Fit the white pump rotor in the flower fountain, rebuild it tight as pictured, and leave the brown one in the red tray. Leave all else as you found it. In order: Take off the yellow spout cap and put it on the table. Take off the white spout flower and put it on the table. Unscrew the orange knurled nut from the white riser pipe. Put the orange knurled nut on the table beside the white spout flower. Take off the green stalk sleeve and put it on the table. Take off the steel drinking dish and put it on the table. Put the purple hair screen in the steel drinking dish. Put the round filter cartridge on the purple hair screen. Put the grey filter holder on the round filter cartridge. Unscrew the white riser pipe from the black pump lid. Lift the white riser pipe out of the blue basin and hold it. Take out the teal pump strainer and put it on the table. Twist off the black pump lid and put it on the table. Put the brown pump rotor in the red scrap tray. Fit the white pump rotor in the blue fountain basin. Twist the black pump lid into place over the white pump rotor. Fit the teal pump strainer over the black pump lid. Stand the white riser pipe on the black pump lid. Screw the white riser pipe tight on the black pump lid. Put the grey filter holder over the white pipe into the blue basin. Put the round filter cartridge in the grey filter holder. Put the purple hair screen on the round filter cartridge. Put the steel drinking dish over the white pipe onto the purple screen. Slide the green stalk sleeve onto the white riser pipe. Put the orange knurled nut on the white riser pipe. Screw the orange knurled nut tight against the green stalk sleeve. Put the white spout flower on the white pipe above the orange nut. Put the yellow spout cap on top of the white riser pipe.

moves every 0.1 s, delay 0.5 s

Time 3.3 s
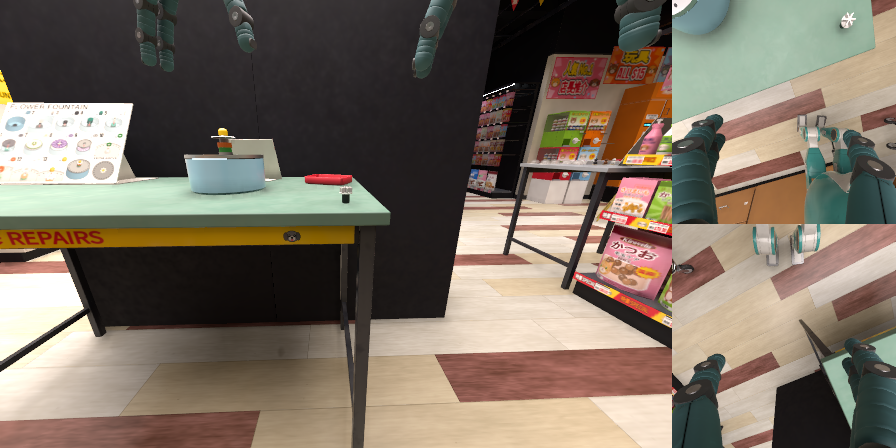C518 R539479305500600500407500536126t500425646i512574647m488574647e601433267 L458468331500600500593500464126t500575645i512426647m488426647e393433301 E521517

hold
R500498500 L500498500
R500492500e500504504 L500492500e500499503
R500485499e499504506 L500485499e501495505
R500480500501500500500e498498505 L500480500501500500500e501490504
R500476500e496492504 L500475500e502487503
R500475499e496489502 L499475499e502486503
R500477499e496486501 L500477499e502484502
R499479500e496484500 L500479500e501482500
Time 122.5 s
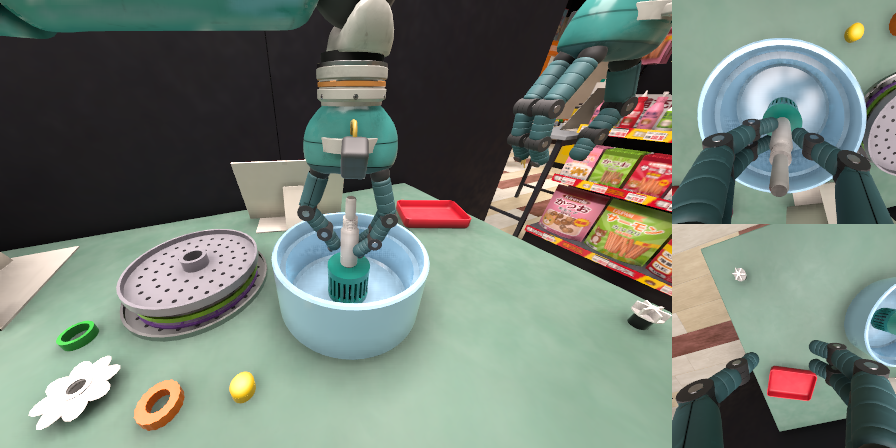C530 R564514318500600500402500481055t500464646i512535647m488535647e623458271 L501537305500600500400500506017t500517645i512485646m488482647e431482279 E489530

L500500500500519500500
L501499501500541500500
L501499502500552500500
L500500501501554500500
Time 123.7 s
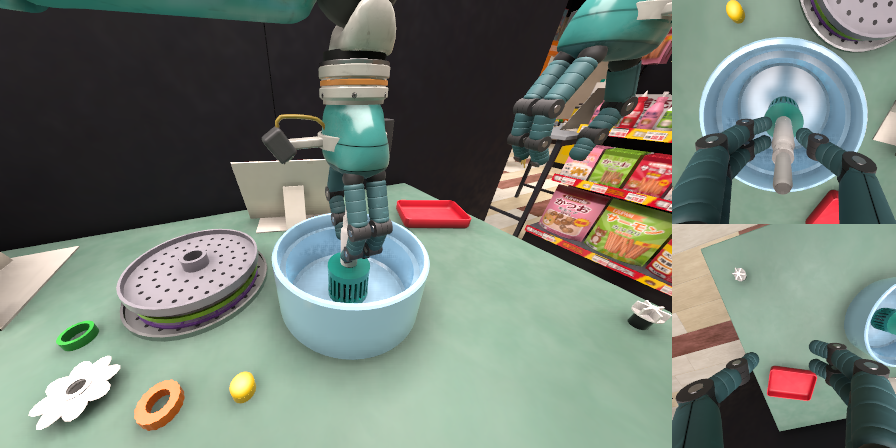C530 R564514318500600500402500481055t500464646i512535647m488535647e623458271 L502537305500600500474500597026t500522645i512479647m488479647e431477279 E489530

L501500499500555500500
L500500499500555500500
L500500499501555500500
L500500499501555500500
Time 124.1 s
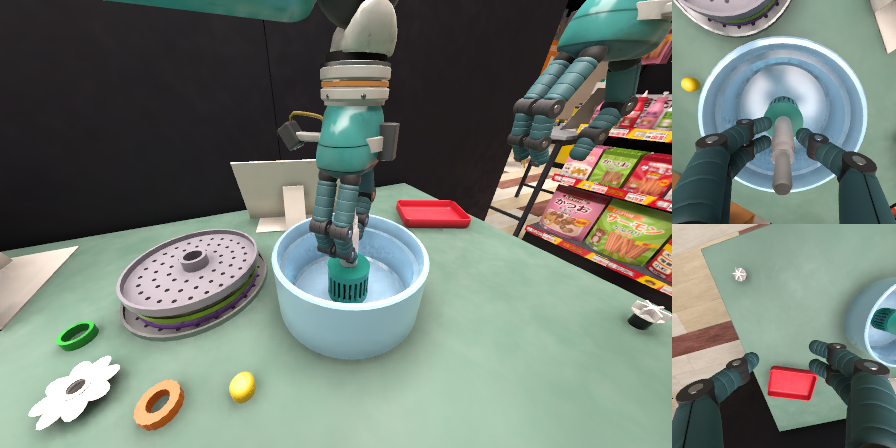C530 R564514318500600500402500481055t500464646i512535647m488535647e623458271 L502537305500600500555500584026t500522645i512479647m488479647e431475280 E489530

L500500499500555500500
L500500499500555500500
L500500500500555500500
L499500500500555500500
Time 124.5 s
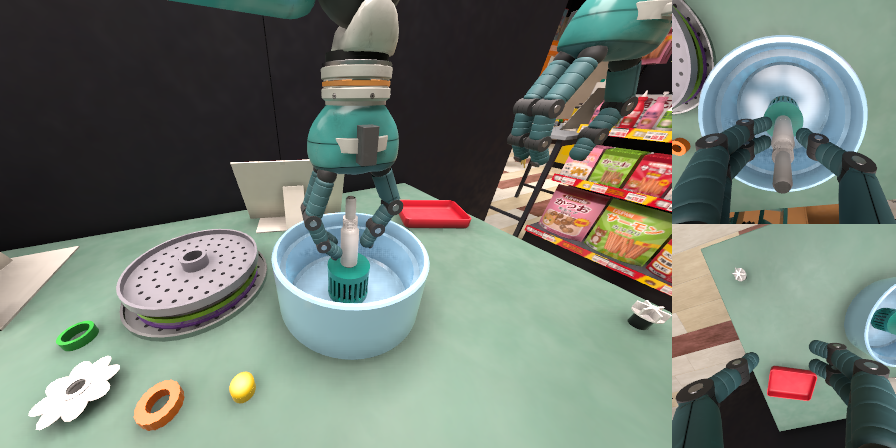C530 R564514318500600500402500481055t500464646i512535647m488535647e623458271 L502537305500600500599500515026t500522645i512479647m488479647e432473280 E489530

L499500500500554500500
L499500500501553500500t500499501i500503500m500503500
L500499500501536500500t500496501i500506500m500505500
L500500500500514500500m500505500
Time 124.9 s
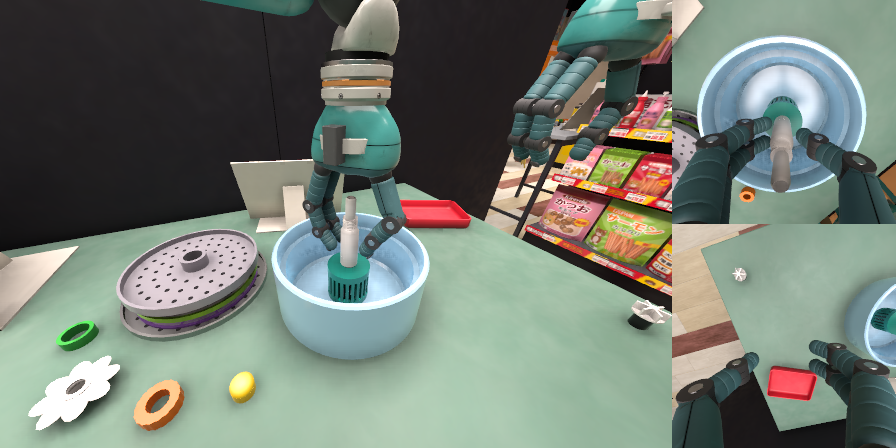C530 R564514318500600500402500481055t500464646i512535647m488535647e623458271 L502537305500600500577500436026t500522645i512479647m488479647e431472280 E489530

Lt500494500i500506500m500506500
Lt500494500i500506500m500506500
Lt500494500i500501500m500506500
Lt500492496i500507497m500506497
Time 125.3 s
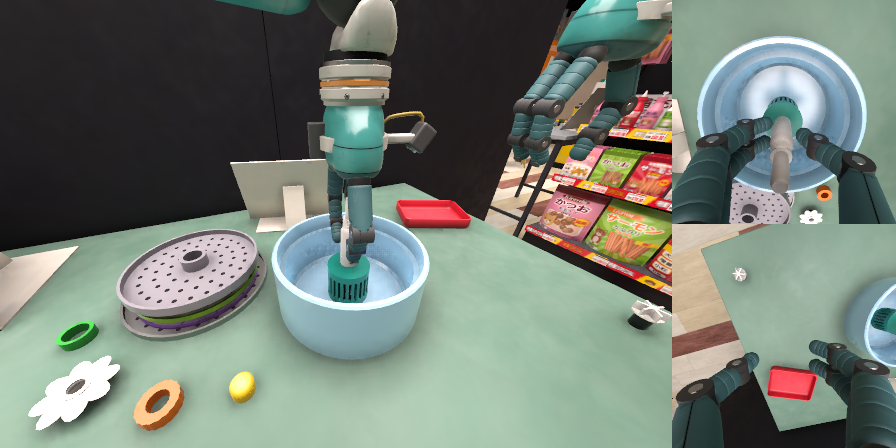C530 R564514318500600500402500481055t500464646i512535647m488535647e623458271 L502537305500600500509500400025t500521645i512480647m488480647e431470280 E489530

Lt500483491i500514493m500513494
L500500500500499500500t500478489i500519492m500517492
L500499500500481500500t500482491i500515494m500514494
L500499500500459500500
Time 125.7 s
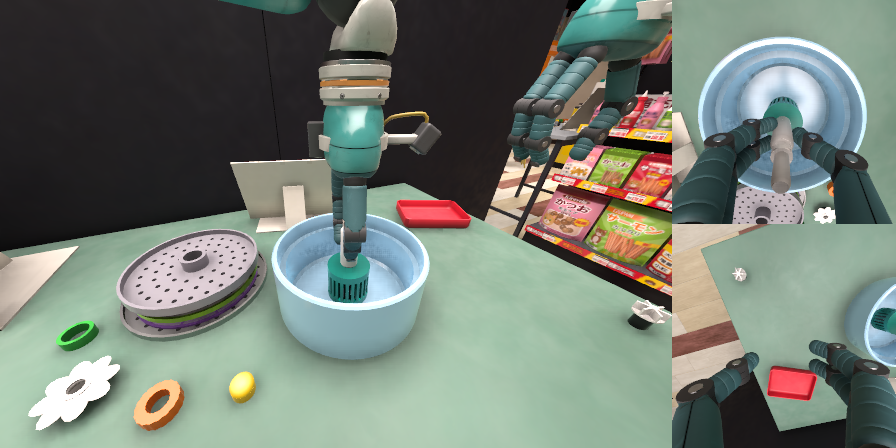C530 R564514318500600500402500481055t500464646i512535647m488535647e623458271 L502537305500600500503500400014t500516647i512485648m488485648e431470280 E489530

L501499500500448500500m500514494
L500499500499446500500t500481490i500516493m500515493
L500499500499445500500t500478489i500518492m500517492
L500499500500444500500t500476487i500520491m500519491
L500499500500445500500
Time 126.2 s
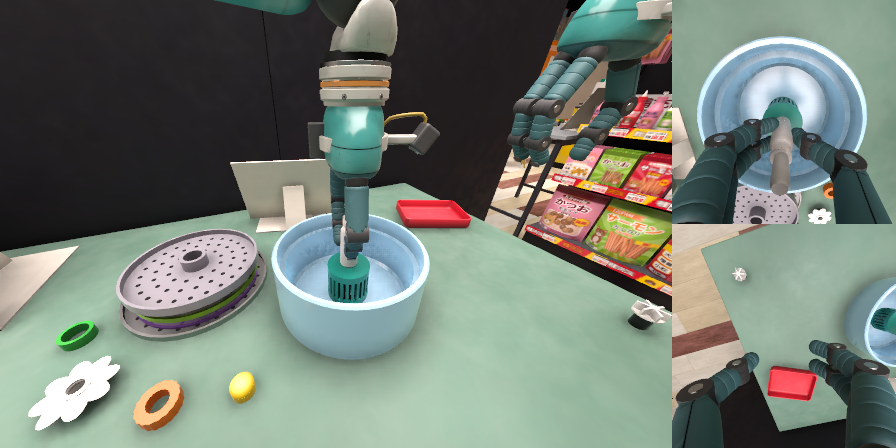C530 R564514318500600500402500481055t500464646i512535647m488535647e623458271 L502537305500600500515500401011t500515645i512486646m488486646e431470280 E489530

L500499500500445500500t500475487
L500499500500445500500
L499499500499445500500
L499499500499445499500
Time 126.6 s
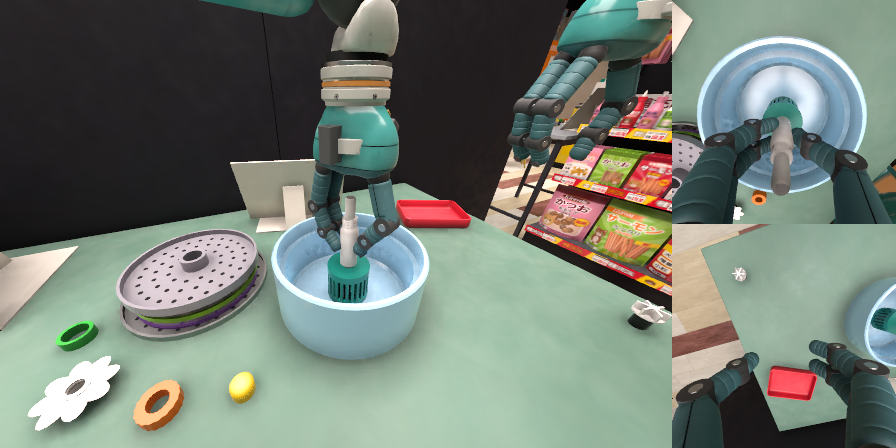C530 R564514318500600500402500481055t500464646i512535647m488535647e623458271 L502537305500600500582500443011t500515645i512487646m488486646e432472280 E489530

L499499500500445500500
L499499500500445500500
L499499499500445500500
L499499499500445500500
